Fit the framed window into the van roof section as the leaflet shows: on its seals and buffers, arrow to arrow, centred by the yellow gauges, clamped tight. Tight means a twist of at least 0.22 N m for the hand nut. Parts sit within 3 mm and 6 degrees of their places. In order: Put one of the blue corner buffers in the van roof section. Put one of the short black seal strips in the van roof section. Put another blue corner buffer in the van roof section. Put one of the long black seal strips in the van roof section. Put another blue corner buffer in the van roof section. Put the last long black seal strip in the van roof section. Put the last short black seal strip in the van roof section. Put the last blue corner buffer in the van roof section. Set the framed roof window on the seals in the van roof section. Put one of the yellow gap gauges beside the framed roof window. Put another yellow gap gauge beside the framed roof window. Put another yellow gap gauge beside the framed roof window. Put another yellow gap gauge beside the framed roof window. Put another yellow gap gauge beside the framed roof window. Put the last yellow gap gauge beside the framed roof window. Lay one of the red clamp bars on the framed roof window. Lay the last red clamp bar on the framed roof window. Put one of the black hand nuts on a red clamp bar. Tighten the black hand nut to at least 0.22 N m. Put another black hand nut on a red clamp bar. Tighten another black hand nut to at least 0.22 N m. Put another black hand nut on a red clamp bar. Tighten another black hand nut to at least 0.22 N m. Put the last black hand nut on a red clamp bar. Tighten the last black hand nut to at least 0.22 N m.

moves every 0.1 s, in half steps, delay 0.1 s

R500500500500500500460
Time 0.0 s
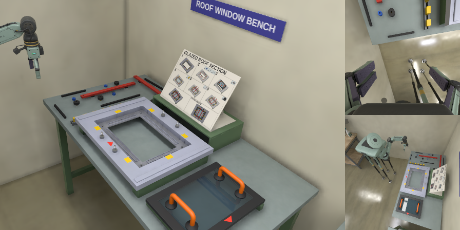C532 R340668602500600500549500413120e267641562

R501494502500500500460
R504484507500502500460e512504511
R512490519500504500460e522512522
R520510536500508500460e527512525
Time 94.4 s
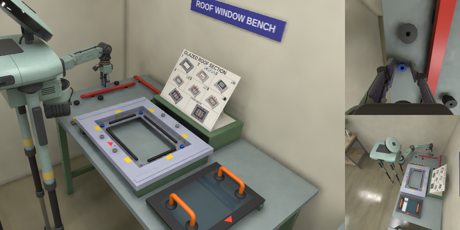C532 R407728703500600500563500422040e355672629

R500500500500500500475
hold
hold
hold
hold
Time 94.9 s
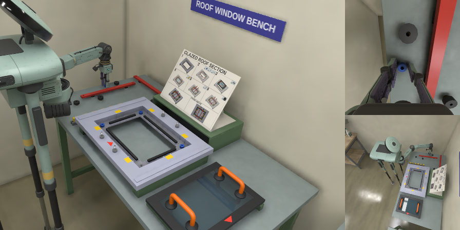C532 R407728703500600500563500422021e355672629

hold
hold
R500500500500500500491
hold
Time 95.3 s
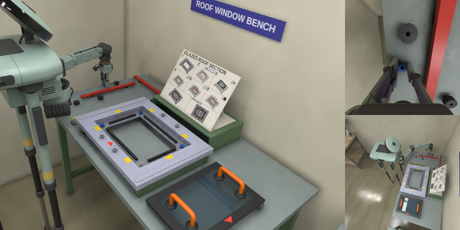C532 R407728703500600500563500422020e355672629

hold
hold
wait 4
R500500498
hold
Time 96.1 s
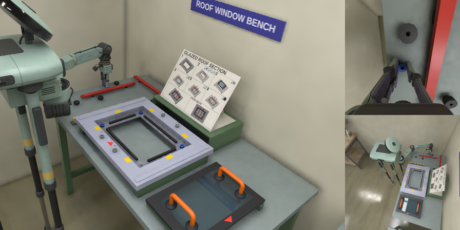C532 R407728703500600500563500422020e355672629

hold
hold
R500486498
R502472492
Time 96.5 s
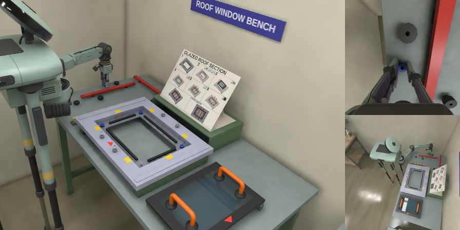C532 R407727703500600500563500422020e355672629

R508456475
R517446457
R524450434
R531462415e465476483
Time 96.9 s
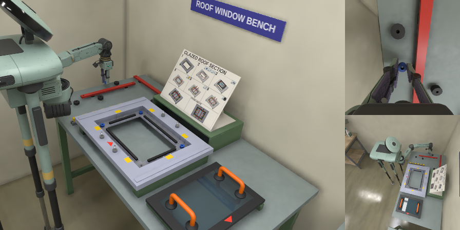C532 R412716691500600501563501422020e350668627

R534470407e469478484
R535470404e473484485
R535472404e482486490
R535474404e486484490
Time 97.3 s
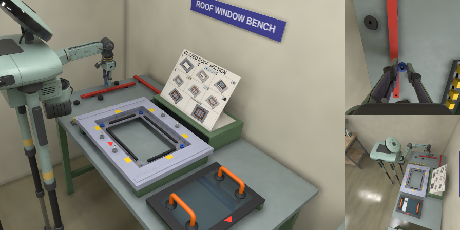C532 R418710673500600501563501422020e344663623

R536474402e490482491
R535474406e497484495
R537474404e501480496
R538474402
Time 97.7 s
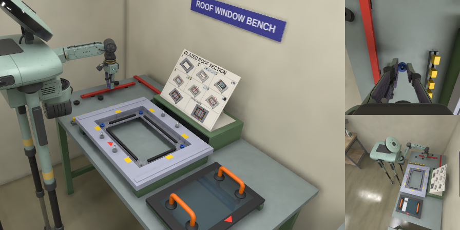C532 R427704650500600501563501422020e342659621

R536476402
R536476402e516478502
R537476404e522472503
R537476404e530472505
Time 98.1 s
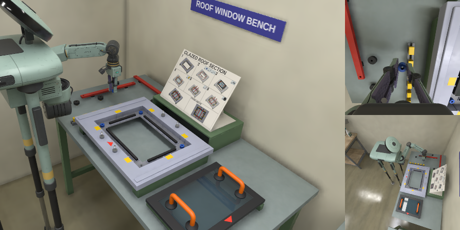C532 R434699631500600501563501422020e346654622

R538480402e534472506
R538486400e539474507
R538492402e545474509
R538498400e552474508
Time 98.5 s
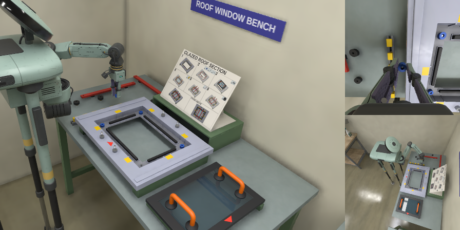C532 R442696610500600501563501422020e354647623

R538500400e558472508
R536500400e566476508
R536500400e580500517
R538502402e590508518
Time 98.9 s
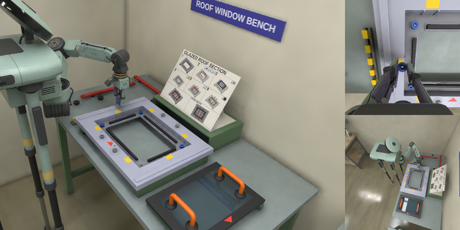C532 R451696585500600501563501422020e369643625

R538502400e603512514
R536502402e604500502
R536502402e611500494
R538502402e614502486
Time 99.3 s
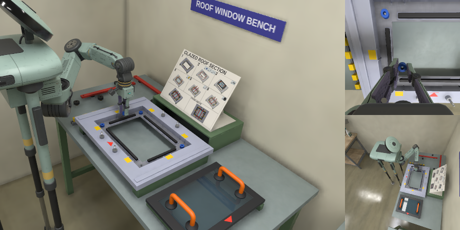C532 R458696567500600501563501422020e392643627

R538502400e615498476
R536504402e614506470
R536504402e613504459
R538504402e610508452
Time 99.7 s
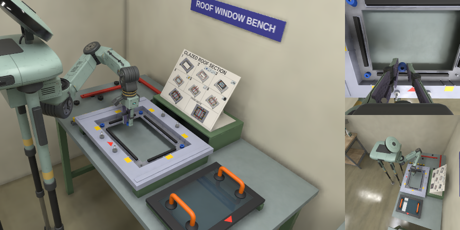C532 R467697545500600501563501422020e417643620

R538504400e610512444
R536504402e598504435
R535506404e585496430
R535506404e588518426
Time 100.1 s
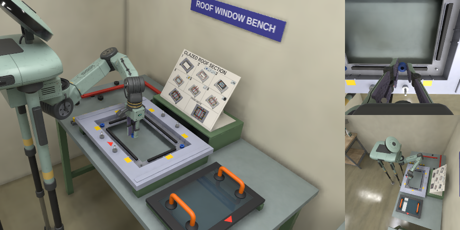C532 R476698520500600501563501422020e440644606

R537506404e582522423
R537508406e567506419
R532512419
R525518432
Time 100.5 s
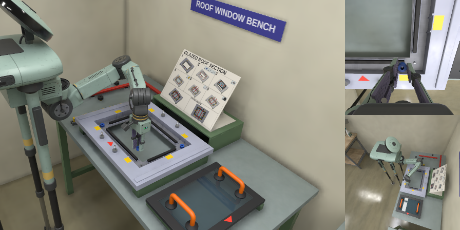C532 R483701501499600501563501422020e455647588

R517530457
R509540480
R505536495
R502522500
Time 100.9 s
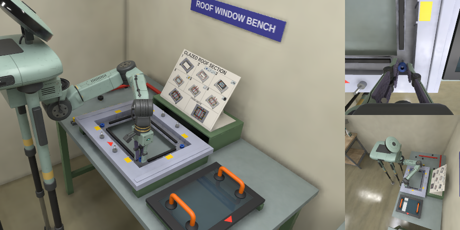C532 R485708497500600500563500422020e460650583

R500510500
hold
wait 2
R500502500
R501506502
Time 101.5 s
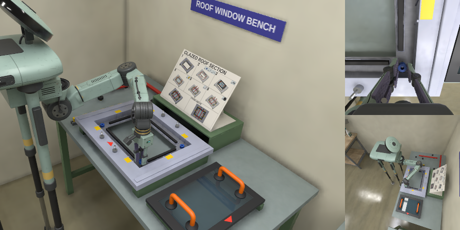C532 R485709497500600500563500422020e460651584

R501508502
R500510500
R500510500
R500512500
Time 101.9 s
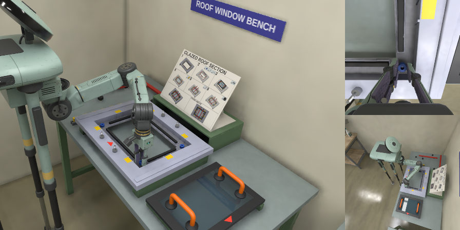C532 R485711497500600500563500422020e460652584

R500512500
R500512500
R500510500e500498500
R500508500
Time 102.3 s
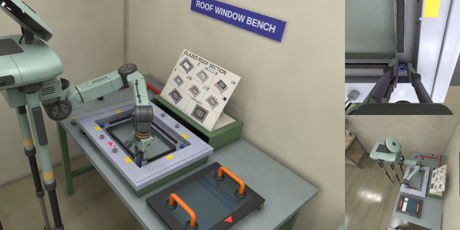C532 R485713497500600500563500422020e460652584

R500500500
hold
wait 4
R500500500500500500510
R500500500500500500509
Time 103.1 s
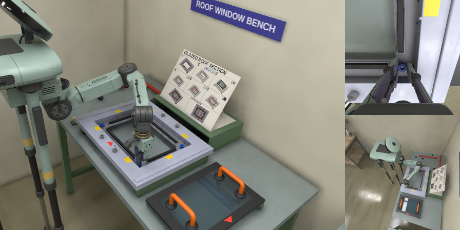C532 R485713497500600500563500422021e460652584

hold
hold
R500498500
R500490500
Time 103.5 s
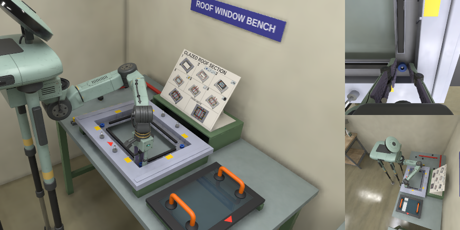C532 R485713497500600500563500422029e460652584

R500478500
R500466500
R500458500
R500460500
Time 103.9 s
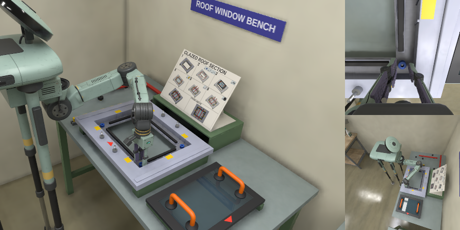C532 R485706497500600500563500422029e460650584

R500466500500500500517
R500476500
R500486500
R500494500
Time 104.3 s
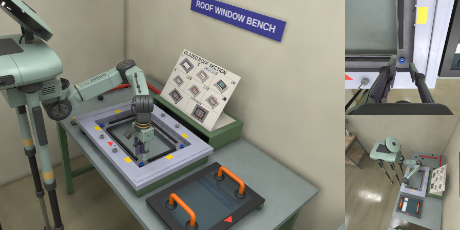C532 R485701497500600500563500422045e459647583

hold
hold
hold
B500499499
B499496496
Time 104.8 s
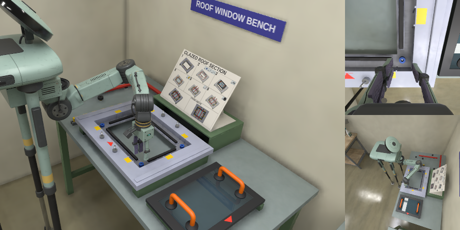C532 R485700496500600500563500422046e459647583

B498491493
B497487489
B496483485
B495480481
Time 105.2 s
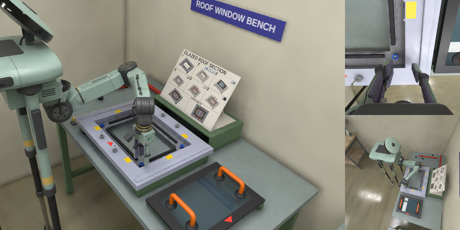C532 R487700485500600500560500420046e464647574

B494475478
B493472476
B492469473
B492467470
